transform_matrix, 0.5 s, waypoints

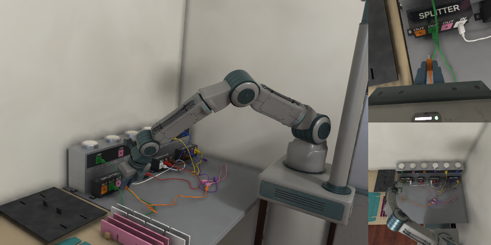R 584 450 78, 49 -7 -87, -13 -99 0, 12. Camera -155 1229 573, 53 -82 -22, -83 -55 8
matrix: 0.862 -0.129 0.491 0.584 -0.111 -0.992 -0.066 0.450 0.495 0.003 -0.869 0.078; gripper: 0.012

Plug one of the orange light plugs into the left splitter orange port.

matrix: 0.867 0.003 0.499 0.605 0.002 -1.000 0.002 0.458 0.499 -0.001 -0.867 0.054; gripper: 0.006
